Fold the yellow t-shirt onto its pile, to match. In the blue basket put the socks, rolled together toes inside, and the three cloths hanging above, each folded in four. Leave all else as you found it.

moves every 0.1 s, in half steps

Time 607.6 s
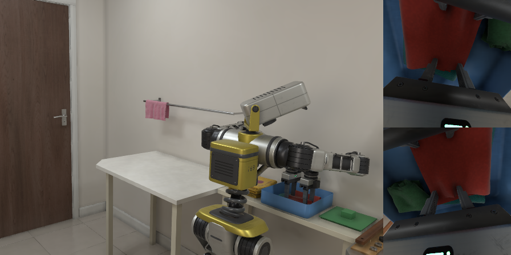C509 R653654658499600500576500565046e676586591 L636655679500600500424500435046e572572699

hold
hold
hold
L498494502500492500494
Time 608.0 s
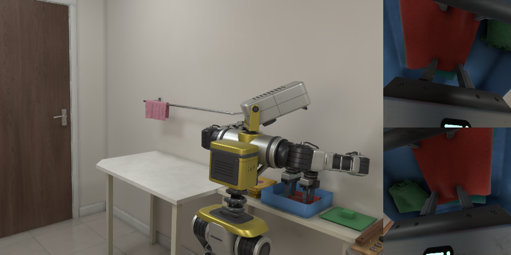C509 R653654658499600500576501565046e676586591 L636654679500600500424500434046e572572699

L498490506500486500490
L495488514500488500490
L495492520500496500490
L494500522500500500489
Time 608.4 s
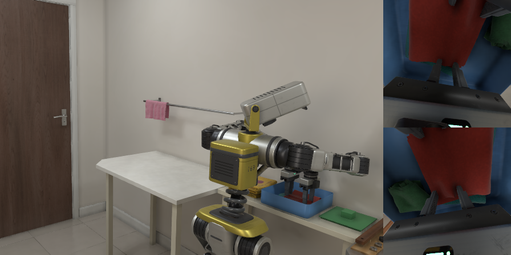C509 R653654658499600500576501565046e676586591 L634652682500600500429500430019e570571701

L497508520
L499512510
L500514504
L500510500
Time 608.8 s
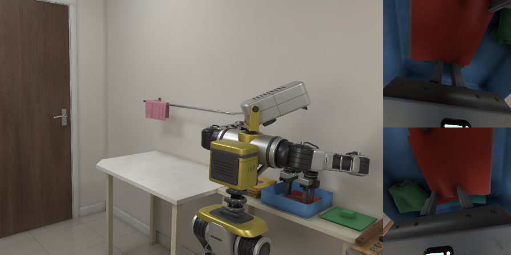C509 R653654658499600500576501565046e676586591 L634655684500600500429500430019e570573701

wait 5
L502502500
hold
hold
hold
L500502500
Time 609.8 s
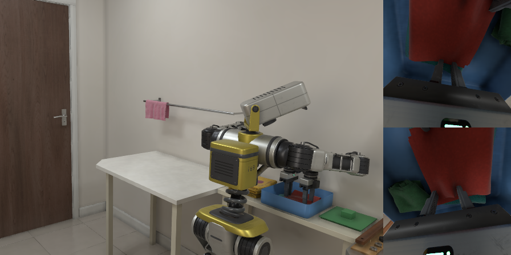C509 R653654658499600500576501565046e676586591 L634655684500600500429500430019e570573701

L500504500
hold
L500504500
L500506500
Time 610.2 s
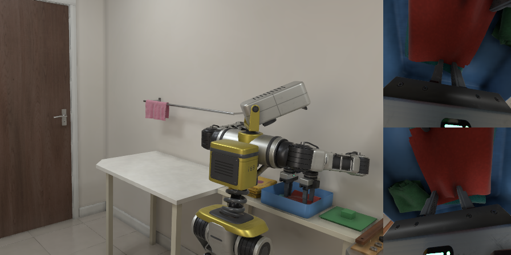C509 R653654658499600500576501565046e676586591 L634656684500600500429500430019e570573701

hold
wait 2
L500500500500500500504
L498498498
L496498498500500500508
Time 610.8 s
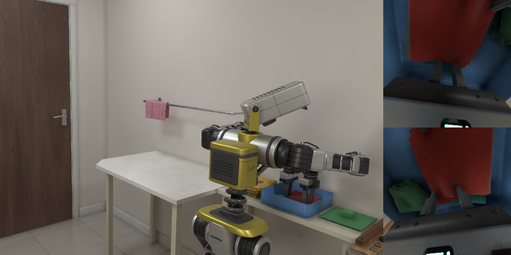C509 R653654658499600500576501565046e676586591 L634656684500600500429500430023e570573701

L496502496
L496504496500500500504
L496506496
L496506498500500502505
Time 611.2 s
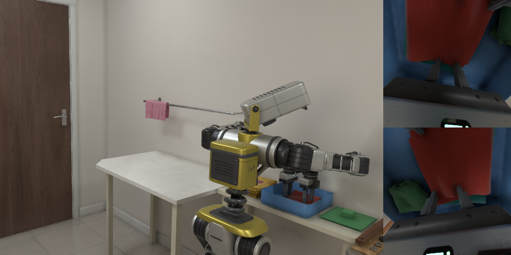C509 R653654658499600500576501565046e676586591 L634656683500600500429501430031e569573701

L494506496
L496504496500500500504
L494504496
L496504498498500500505
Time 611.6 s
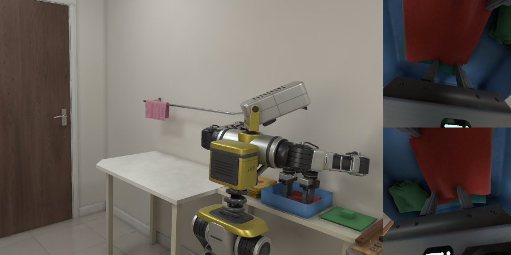C509 R653654658499600500576501565046e676586591 L633656682500600501429501430040e569573701

L496504496
hold
hold
L498504500
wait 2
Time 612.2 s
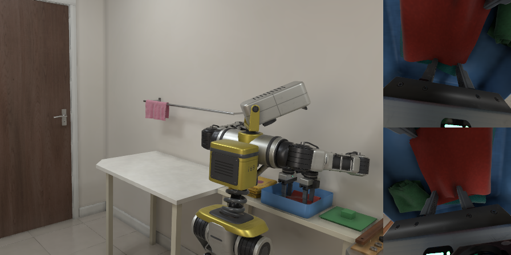C509 R653654658499600500576501565046e676586591 L632656682500600500429500430044e569573702

R500484500500500500497 L498486500
R500468500500500498500 L498468500502500500500
R502450500507498492500 L500450502506500494500
R506440500511496487500e511462483 L502436506513500489500
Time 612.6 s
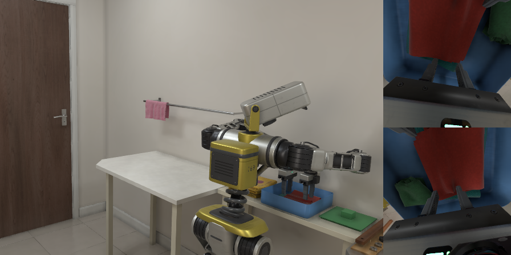C509 R653647658503600503575496566043e677583590 L632649682503600503429504430044e567570703

R512434497515496481500e514456475 L499430510517498483500
R517436493518494479500e512462473 L495430514519500481500
R523436488520494477500e513464465 L489430519520500479500
R527438486520494477500 L486432523520500479500
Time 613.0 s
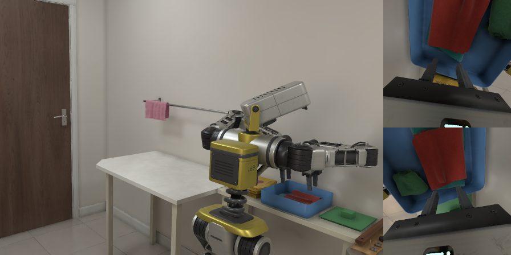C509 R657633657518597517570475567043e680575584 L630633685517597517431525432044e560558705

R523452486515496483500 L487448519515500485500
R517466489511498489500 L491464513511500491500e476470502
R510484495504498494500 L495482508506500494500
hold
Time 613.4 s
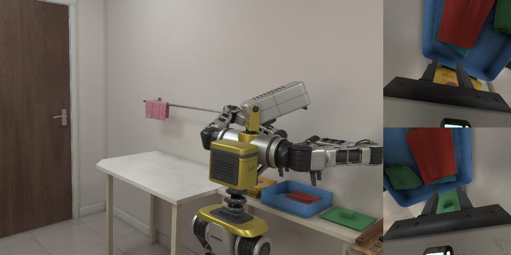C509 R660626655525594524567466566043e681571578 L629627688524594524433534434044e555552705

R500500502
hold
R500496500 L500498502
R502476502504500496500 L500476504504500496500
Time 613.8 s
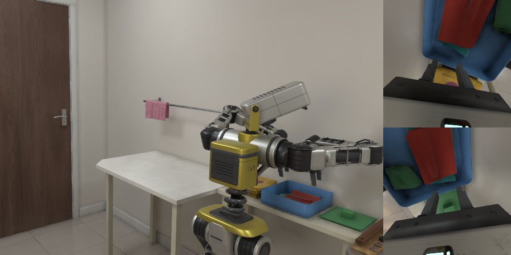C509 R660626655525594524567466566043e681571578 L629626688524594525433534434044e555552706

R504452506509500493500 L499450508507500492500
R503424508511500489500 L497422512511500489500
R503404510513500485500 L497404516515498487500
R505394510515498483500 L497396518515498485500e463448489
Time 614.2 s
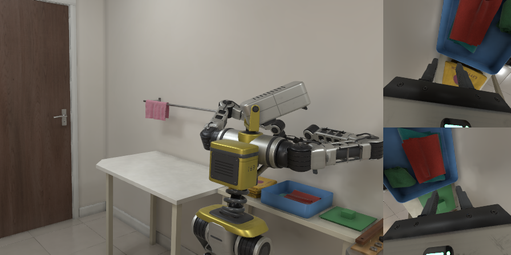C509 R661608657533589533563453563043e681565578 L628609691532589533437546437044e549545705

R505394510515498485500 L497394516515500485500
R505394510515498485500e490450495 L497394516515500485500
R505394512515500485503e488450499 L497394516515498485500
R505394512517500485500e488454497 L497394518515498483500
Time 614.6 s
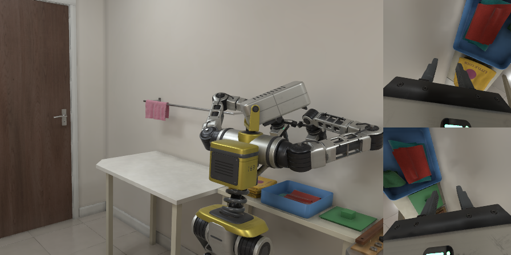C509 R662585659542580543556440557046e679555577 L627586694541580543444559443044e541536702

R505394512517498483500 L497394518517498483500
R505394512515498483500 L499394516517500485500
R505396510515500485500 L499394516515500485500
R505402510515500487500 L497402516513500485500e473472482
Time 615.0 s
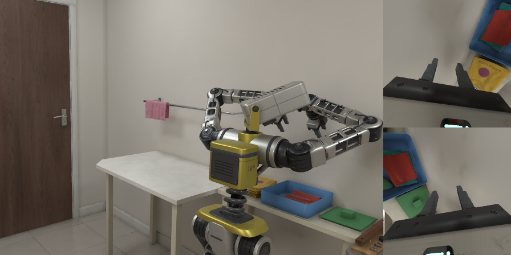C509 R663563661550569552548428549046e676546576 L627563698550570552451572450044e535530699

R503412510513500487500 L497412514513498487500
R504430506511500489500 L497430510511498491500
R504448504509500491500 L499448508509500493500
R502472504 L500472504
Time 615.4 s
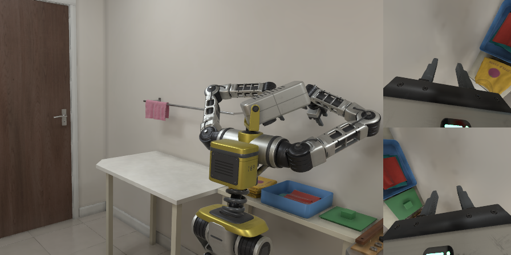C509 R664549663555561557543421544046e674541577 L626550700554562556457578455044e531526697

L500490502502500498500
hold
hold
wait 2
B499500498
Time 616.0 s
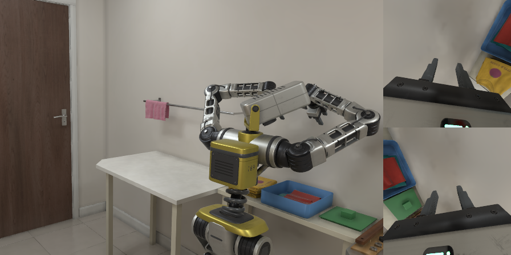C509 R664549663555561557543421544046e673540577 L626549700554562557457579456044e531526696

B497500494
B493500488
B490500481
B486500473
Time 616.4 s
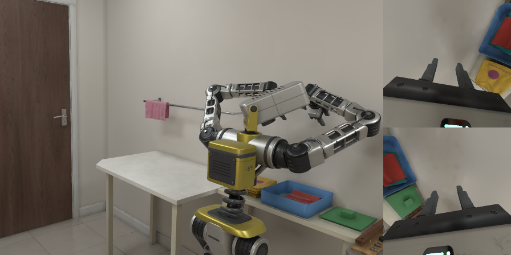C509 R665549656557561554544421542046e671540571 L629549695557562554455578457044e533526695

R500500498 B483501467
B480501461
R500498498 B477501455
L500500498 B474501449
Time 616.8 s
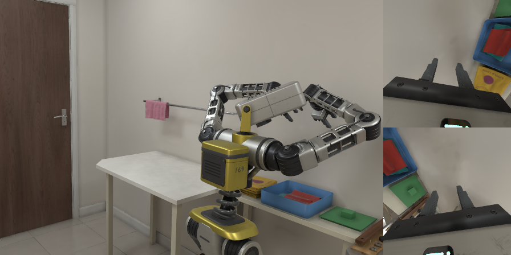C509 R665549636564561547549421537046e662540553 L634549679563562547450578463044e539526692

B471501444
L500498498 B469502439
R498500498 B466502434
B464502430
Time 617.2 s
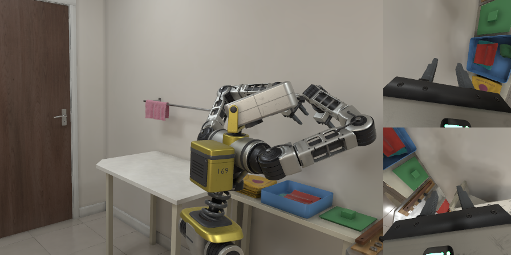C509 R661549607571561534555421527046e643540526 L639549654570562535444578473044e547525685

B462502427
B460503423
B459504420
B458504418
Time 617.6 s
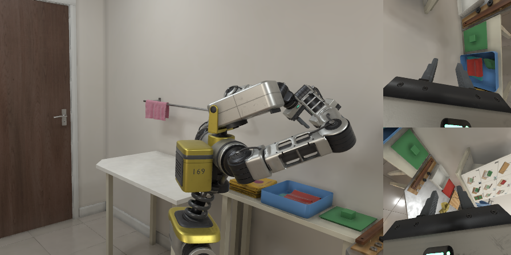C509 R649549572577561517560421513046e613540498 L638549623576562518439578487044e556525675

R500500500 L500500500 B457503416
B456503415
B456503414
B456504414
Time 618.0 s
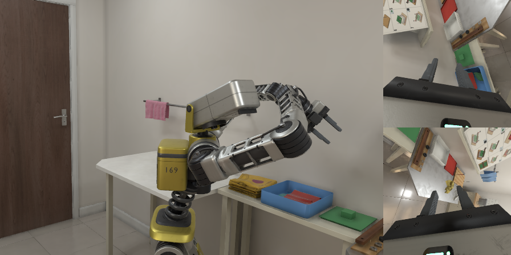C509 R626549538579561497561421498046e573540475 L629549590578562498438578503044e562525661

B456504414
B456504415
B457503416
B459503418
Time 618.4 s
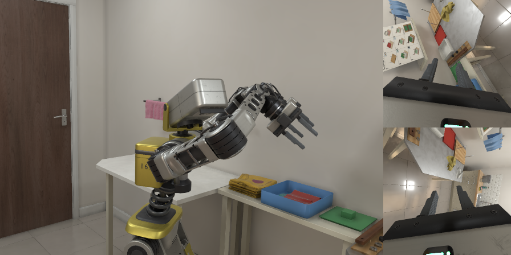C509 R596549511576561477559421482046e529540464 L612549561575562478441578518044e565525647

B460503421
B461503424
B463502428
B465502432
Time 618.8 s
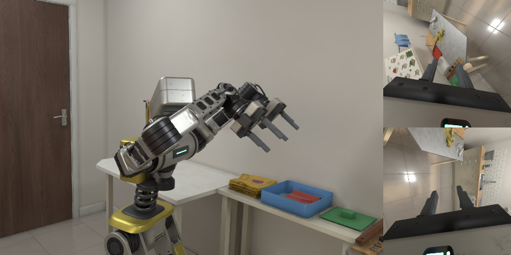C509 R564549495569561461553421470046e488540463 L591549540569562462446579531044e564525633

R502500500 B467502436
B469502440
L500500502 B472501446
B475501452
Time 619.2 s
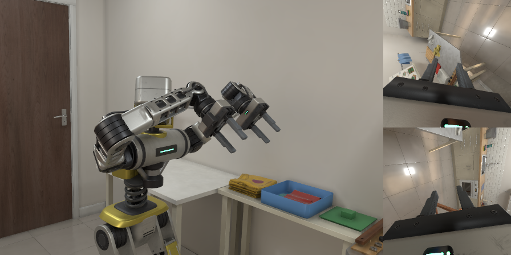C509 R538549487561561450547421461046e456540470 L572549527561562451452579540044e562525623

R502500500 B478501457
B481501463
L502500502 B485500470
R502502500 B488500476
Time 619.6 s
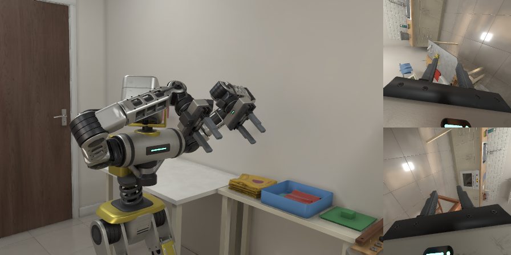C509 R522549484555561444543421456046e437540477 L560549521556562444457579544044e559525617

B491500482
R504500500 L502500500 B495500489
B498500496
L504502500 B497500500
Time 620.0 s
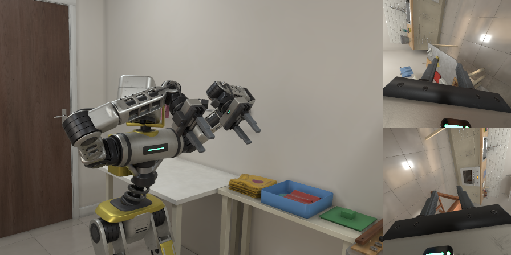C509 R518549484554561442542421455046e431540479 L557549520554562443458578545044e558526615

R500502500 B492500501
B486500500
B480500500
B474500500
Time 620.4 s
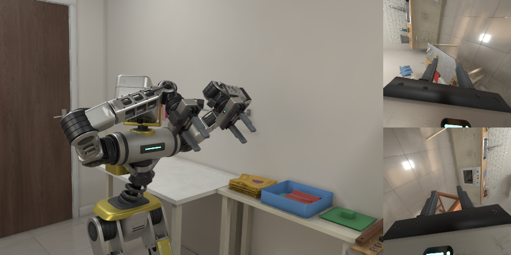C509 R513549489554561442542421455046e428540483 L552549525554562443458578545044e555526619

B469500500
B465500500
B460500500
B455500500
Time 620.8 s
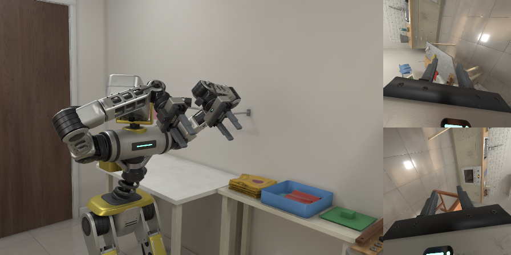C509 R504549499554561442542421455046e418540494 L543549534554562443458578545044e545526630

B451500500
B447500500
B443500500
B439500500
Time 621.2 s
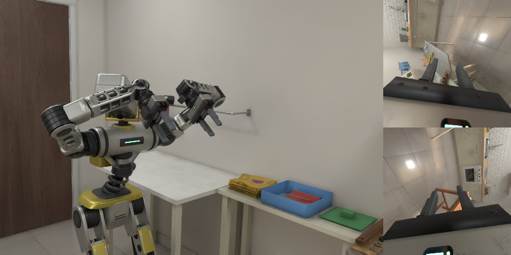C509 R487549517554561442542421455046e402540510 L525549553554562443458578545044e529526646

B436500500
B433500500
B431500500
B429500500
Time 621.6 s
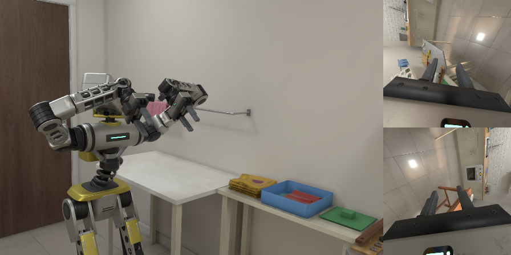C509 R467549538554561442542421455046e383540531 L505549574554562443458578545044e510526667

B427500500
B425500500
B425500500
B425500500
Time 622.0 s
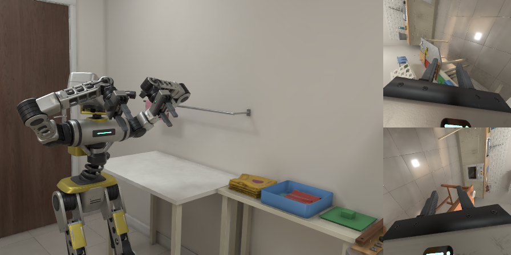C509 R444549562554561442542421455046e361540554 L483549598554562443458579545044e488526690

B424500500
B424500500
B425500500
B427500499
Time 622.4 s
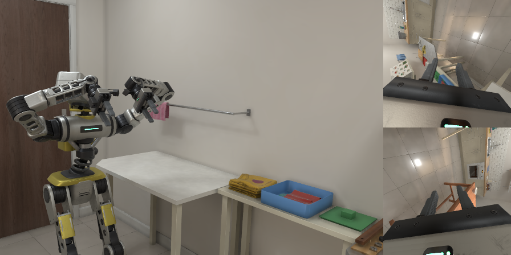C509 R422549585554561442542421455046e339540577 L461549621554562443458579545044e465526714

B429500499
B431500500
B433500501
B436500500
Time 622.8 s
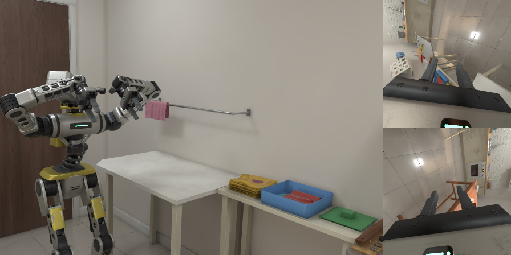C509 R402549607554561442542421455046e318540599 L441549643554562443458579545044e445526735

B439500500
L500500498 B442500500
B446500500
B450500500
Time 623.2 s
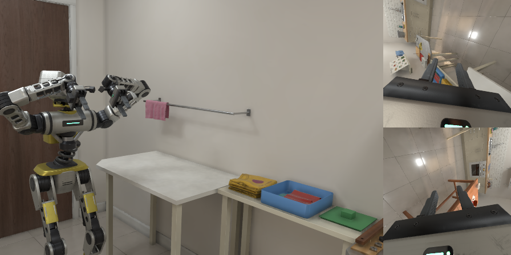C509 R385549624554561442542421455046e301540617 L424549660554562443458579545044e428526753

B455500500
B459500500
B464500500
B469500500
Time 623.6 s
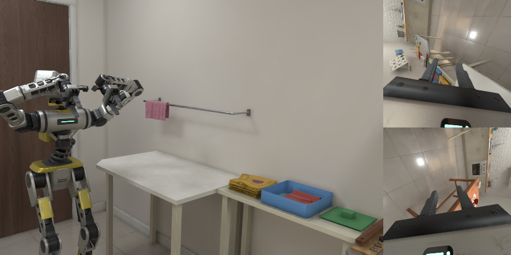C509 R373549637554561442542421455046e288540630 L412549672554562443458579545044e415526767

B475500500
B480500500
B485500500
B491500500
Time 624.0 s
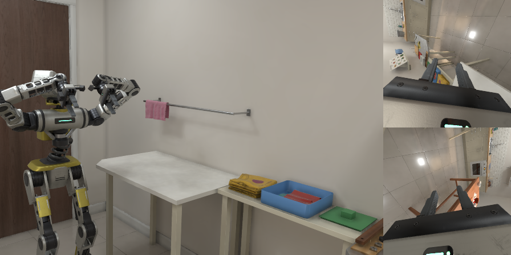C509 R368549642554561442542421455046e282540637 L407549678554562443458579545044e409526773

hold
B499500503
B500500509
B500500517
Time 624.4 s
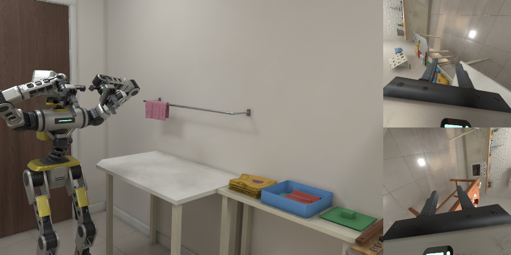C509 R370549644555561443543421456046e283540637 L408549680555562444457579545044e408526775

B500500524
R502500500500498500500 B500500530
L502500502 B500500537
B500500543
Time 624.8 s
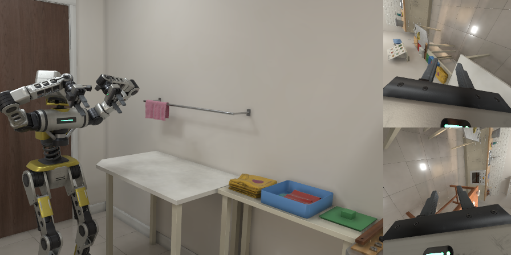C509 R380549651560561449547421461046e293540636 L415549691560562449453579540044e406526784

R502500502 B499500549
B500500554
B500500560
B500500565
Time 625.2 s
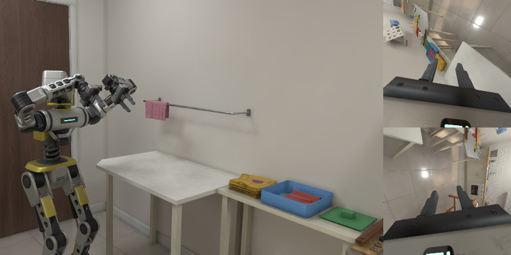C509 R396549665568561460553421469046e311540636 L423549710568562460447578532044e399526800

L500500502 B500500569
R500498502 L500500502500498500500 B500500573
Re496494502 B500500576
L500500500 B500500579
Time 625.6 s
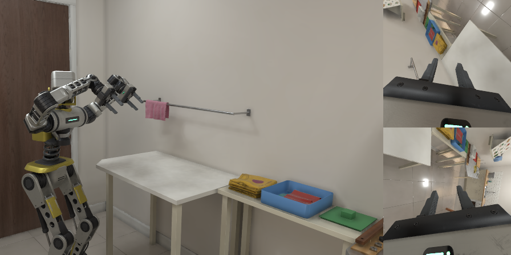C509 R412549688575561476558421481046e335540641 L429549738575562477441578519044e386526820

R500500500 B500500582
B500500584
B500500585
B500500586
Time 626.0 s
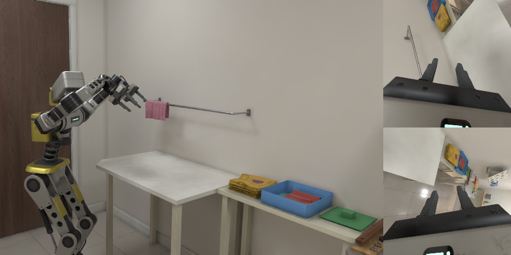C509 R424549717579561495561421496046e361539652 L428549770578562496438578504044e366526838

B500500586
B500500585
B500500584
B500500583
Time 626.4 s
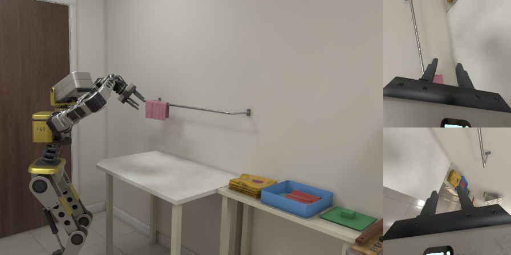C509 R429549749577561515560421512046e384539670 L419549801577562516439578488044e342526852

B500500581
B500500578
B500500575
B500500571
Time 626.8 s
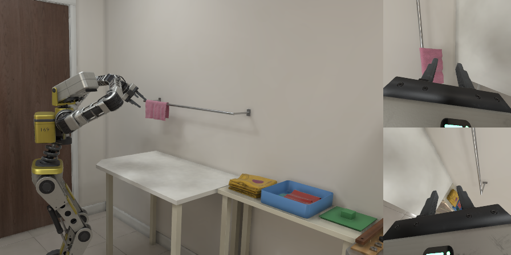C509 R426549778572561533556421526046e401539691 L404549826571562533444578474044e318526858

B500500567
B500500563
B500500558
B500500552
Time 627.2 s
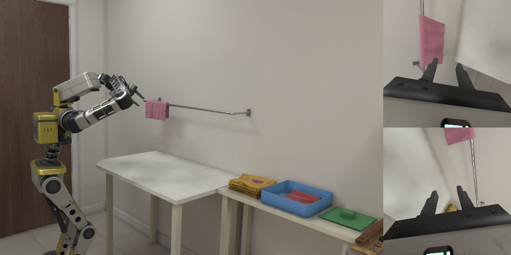C509 R419549800565561545550421535046e410539711 L389549844564562545449578465044e297526859

R500500498 B500500546
B500500540
L502500498 B500500534
B500500527
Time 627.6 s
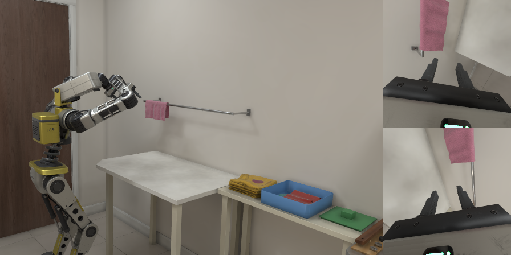C509 R412549813559561552546421541046e414540724 L378549853558562552454578459044e284526857

B500500520
R500500498 B500500513
R502500498 L502500498500502500500 B500500507
R502500498 B506500502
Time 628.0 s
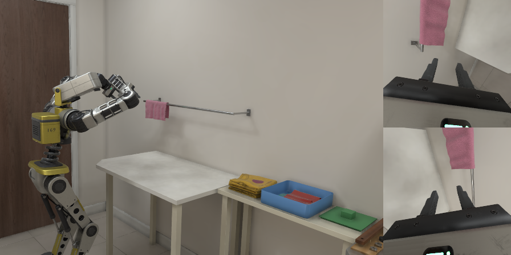C509 R410549816557561554544421542046e415540729 L375549855557562554455579458044e279526856

L500500500 B520500500
B536500499
B547500500
B549500500
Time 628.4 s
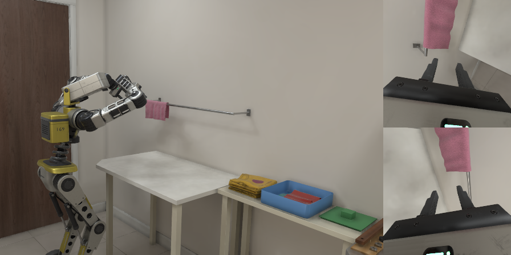C509 R422549827557561554544421542046e425540738 L386549866557562554455578458044e289526865

B543500500
B529500500
hold
hold
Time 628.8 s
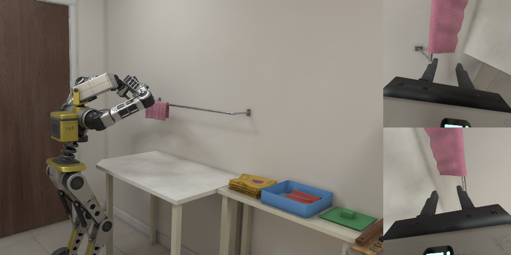C509 R430549835557562554545421542046e435540747 L394550873557562554454578458044e298526875

hold
hold
hold
hold
